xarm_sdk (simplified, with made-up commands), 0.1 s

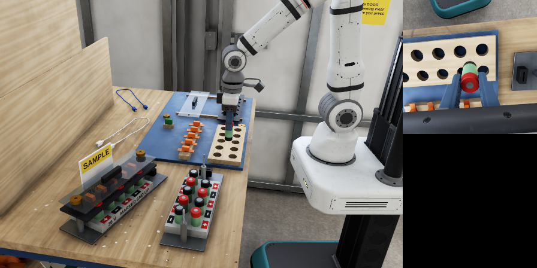R 414 -12 132, 0 -1 -100, 20 98 -1, 25. Camera 550 1066 667, -4 -88 -47, -100 3 2
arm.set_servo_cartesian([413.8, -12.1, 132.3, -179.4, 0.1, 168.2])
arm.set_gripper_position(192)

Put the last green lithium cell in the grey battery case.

arm.set_servo_cartesian([433.9, 38.2, 128.1, -179.9, 0.1, 168.2])
arm.set_gripper_position(0)
